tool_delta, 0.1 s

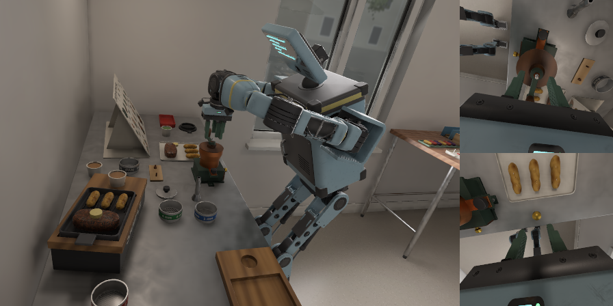R 16 514 1292, 0 100 0, -34 0 94, 42. L 8 450 1092, 0 100 -1, -96 -1 -28, 46. Base. Camera 637, 7 43 90, 99 -16 0

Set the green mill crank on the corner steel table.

R500500500 L499501516500500501500 B500500500
